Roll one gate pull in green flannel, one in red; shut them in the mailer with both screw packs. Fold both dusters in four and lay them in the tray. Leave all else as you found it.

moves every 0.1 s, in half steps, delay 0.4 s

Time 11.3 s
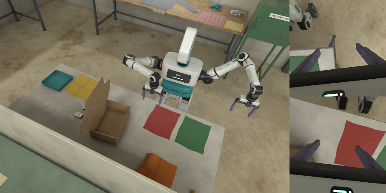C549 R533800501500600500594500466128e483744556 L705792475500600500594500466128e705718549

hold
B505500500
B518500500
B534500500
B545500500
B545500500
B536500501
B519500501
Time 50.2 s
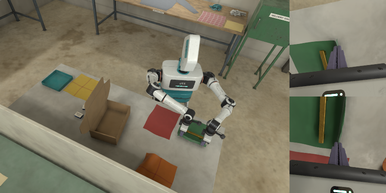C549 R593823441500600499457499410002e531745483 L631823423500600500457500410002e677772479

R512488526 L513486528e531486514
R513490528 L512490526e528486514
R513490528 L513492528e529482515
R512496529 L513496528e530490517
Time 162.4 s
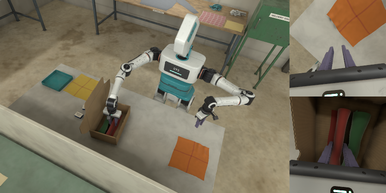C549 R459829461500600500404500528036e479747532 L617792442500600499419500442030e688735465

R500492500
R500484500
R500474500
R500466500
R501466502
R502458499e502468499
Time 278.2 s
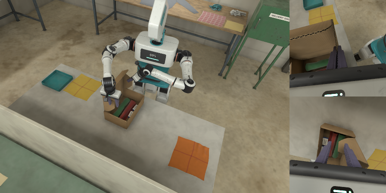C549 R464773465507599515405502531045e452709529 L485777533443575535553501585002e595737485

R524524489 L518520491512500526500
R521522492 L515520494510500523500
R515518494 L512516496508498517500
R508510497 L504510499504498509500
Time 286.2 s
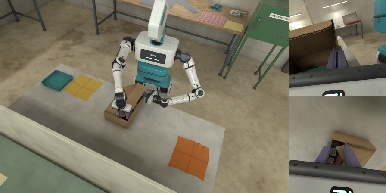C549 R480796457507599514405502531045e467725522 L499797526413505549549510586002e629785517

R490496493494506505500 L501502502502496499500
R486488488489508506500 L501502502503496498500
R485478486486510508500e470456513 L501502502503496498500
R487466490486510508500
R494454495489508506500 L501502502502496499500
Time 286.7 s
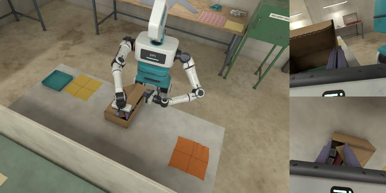C549 R480796456506599513405502532045e466724522 L499797526413505549549509587002e629785518

R498440497492508503500 L500502503503496498500
R499430498492506503500 L500502503503496498500
R500428503494504502500
R500430507496504501500 L501502502500496497500
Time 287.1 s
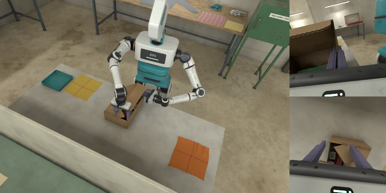C549 R477789454501600502408500539085e459714525 L500797527411504546546506588002e630785519

R509436518496502501500
R517444532
R521462544 L500502500499500498500
R523480550504500499500
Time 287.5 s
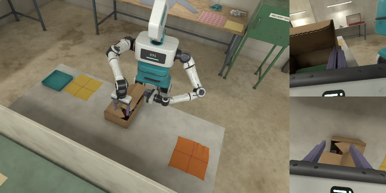C549 R477776454499600497409500542085e458706528 L500797527411504545545504589002e631785519

R526490558506500498500e482470526
R529494565508500497500e483468528
R531496567507500500500
R528500564507500502500
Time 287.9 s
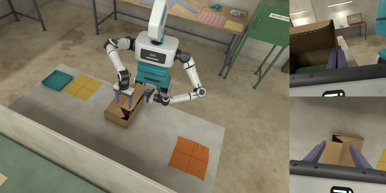C549 R481765463499600496410500543085e453695535 L500797527410504544544503590002e632785520

R527506562506500505500
R525510559505500506500
R523514557506500508500
R521516552506500508500
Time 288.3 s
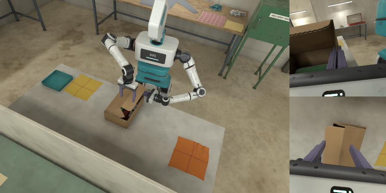C549 R487764476499600500410499543085e450690540 L500797527410505544544503590002e632785520

R517514540504500505500
R511512527502500503500
R505520514
R502530503
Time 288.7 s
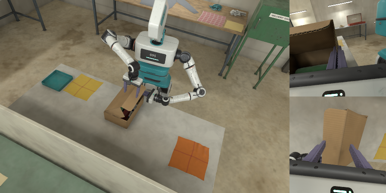C549 R493767490493600504410492543085e450685544 L500797527410505544544503590002e632785520

R500528500
R498520501
R497518502
R494520502
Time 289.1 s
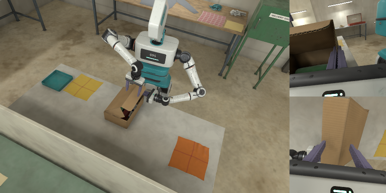C549 R494770494491599504410490543085e450684544 L500797527410505544544503590002e632785520

R492520503501500502500
R489522506
R488522507
R485520506
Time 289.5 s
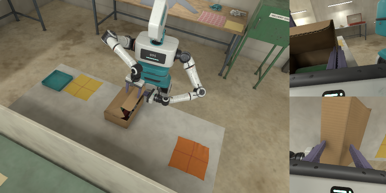C549 R494775494491600505410490543085e450686543 L500797527410505544544503590002e632785520

R483520508
R483518508500500500500
R488512507
hold
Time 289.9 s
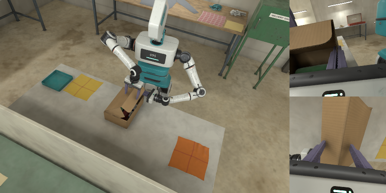C549 R492780495491599505410490542086e448688542 L500797527410504544544503590002e632785520

hold
R498500501
R497500502
R492506503499500498500
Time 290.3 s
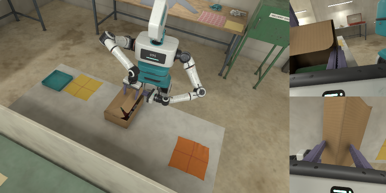C549 R490783496491600504410490543086e446689543 L500797527410505544544503590002e632785520

R486510505499500496500e484498512
R483512508498500494500
R482512509496500495500
R480510510498500497500
R482508509500500497500
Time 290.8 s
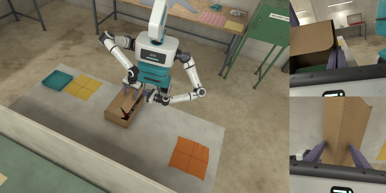C549 R489784496494600504410493543086e444689544 L500797527410505544544503590002e632785520

R483506508
R485504506500500500500
hold
R494500502500500500500
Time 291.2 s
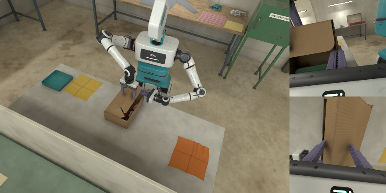C549 R486786498498600501410497543086e439690547 L500797527410505544544503590002e632785519

R500502500498500494500
R503502498496500491500
R505500496497500492500
R505498496
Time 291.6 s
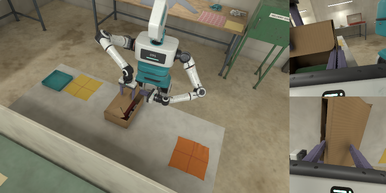C549 R484787499499600501410499543086e437690548 L500797527410505544544503590002e632785519

R505496496501500502500
hold
hold
hold
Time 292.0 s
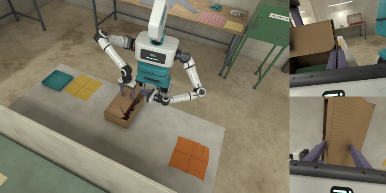C549 R485787498504600498410505543086e434691550 L500797527410505544544503590002e632785520

L500502500500500500516
hold
hold
hold
hold
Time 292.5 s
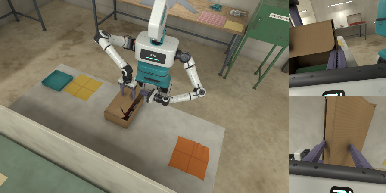C549 R486786498504600499410504543086e435691549 L500797527410505544544503590002e632785520

hold
hold
hold
L506500495
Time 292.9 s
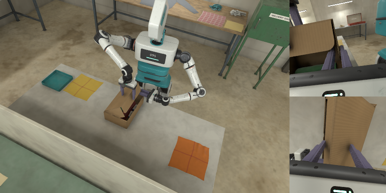C549 R486786498504600499410504543086e435691549 L500797527410505544544503590018e632785520

L517500490
L531498484
L538498481
L544498479
L549498475
L549498475500500500500
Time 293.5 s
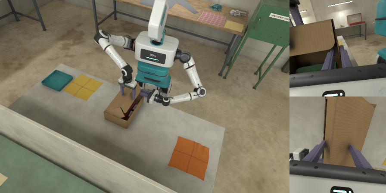C549 R486786498504600499410504543086e435691549 L503797526410505544544503590018e634783520

L549496475
L549496475
L547498477
L546498478
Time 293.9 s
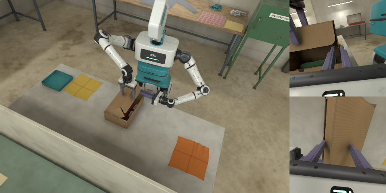C549 R486786498504600499410504542086e435691549 L513796521410505544544503590018e641779523

L542498479
L532498483
L522498489
L511500494
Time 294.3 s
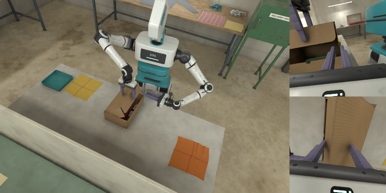C549 R486786498504600499410504542086e435691549 L524796516410505544544503590018e647775525

hold
hold
hold
hold
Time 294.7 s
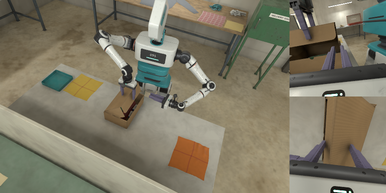C549 R486786498504600499410504542086e435691549 L530795513410505544544503590018e649773526

R500504500501500504500
R502506499502500506500
R503512498504500509500
R506516498506500511500
R506518498507500512500
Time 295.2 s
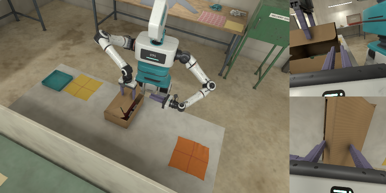C549 R486786498503600499410503542086e436691549 L530795513410505544544503590018e649773526

R506518498507502512500
R506518498507500512497
R506518498505500514500
R504520499506500515509
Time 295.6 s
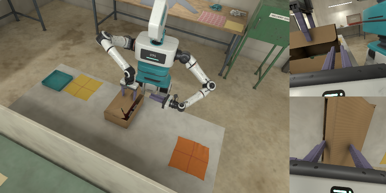C549 R487788497497600501409497542086e440691546 L530795512410505544544503590018e649773526

R506520498507500512500
R504518499506500511500
R504516499504500509500
R502516499504500509500
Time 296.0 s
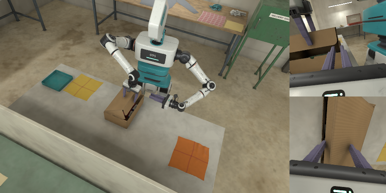C549 R489792496486599507411484542084e450692539 L530795513410505544544503590018e649773526

R502514499503500508500
R500510500504500505500
hold
hold
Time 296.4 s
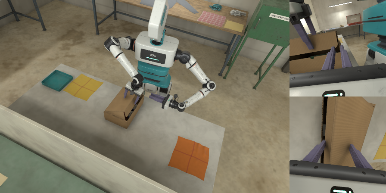C549 R490795496479597510412476542085e456694534 L530795512410505544544503590018e649773526

hold
R498506501501500504500
R500510500502500506500
R500514500503500508500
R500514500504500509500
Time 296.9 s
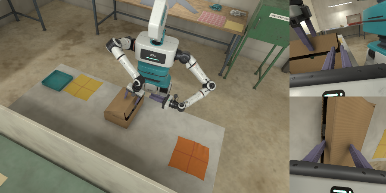C549 R490796496477597512413474541085e458695533 L530795512410505544544503590018e649773526

R500514500504500509500
R500514500503500508500
R502510499500500500500
R503506498496500491500
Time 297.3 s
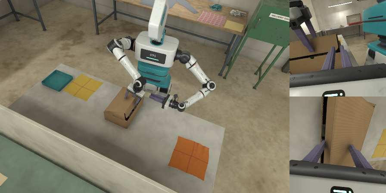C549 R490797496473596513414470541086e461696532 L530795512410505544544503590018e649773526

R506508498495500486500
R506508498495500486500
R506508498494500489500
R506508498494500489500
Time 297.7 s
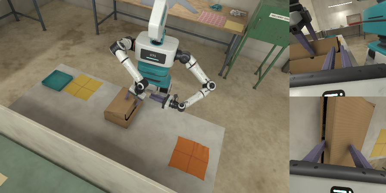C549 R491800495470594515415467541086e463698530 L530795512410505544544503590018e649773526

R506506498494500489500
R505506496496500491500
hold
R503504498
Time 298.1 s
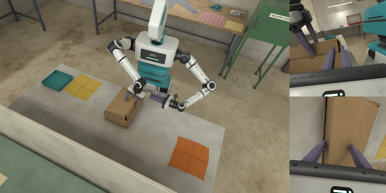C549 R492800495477597511413475542087e459697532 L530795512410505544544503590018e649773526

hold
L500500500
hold
R508502497499500496524
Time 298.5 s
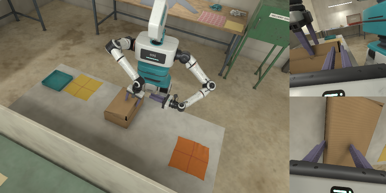C549 R492801495481598509412479542086e457697532 L530795513410505544544503590018e649773526

R517504492497500492500
R523508487494500489500
R518506491493500488500
R509506496495500486500
R506504498494500485500
R502506499493500488500
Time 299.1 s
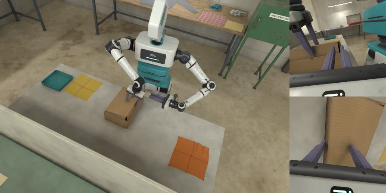C549 R494802494484598508411482542085e457698532 L530795513410505544544503590018e649773526

R502504499494500489500
R502508499494500489500
R502510499496500491500
R500510500
